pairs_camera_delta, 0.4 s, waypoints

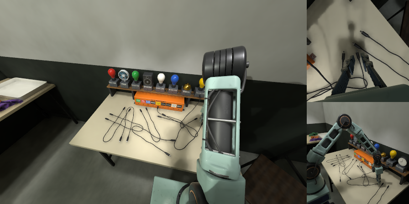R 389 147 788, 11 63 77, 78 42 -46, 26. Base. Camera 1513, 0 -73 -68

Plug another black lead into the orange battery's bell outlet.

position x=-1 y=+19 z=+16 rotation rx=+0.4 ry=-0.6 rz=-0.5 | base forward=+0 left=+0 turn_left=+0.0
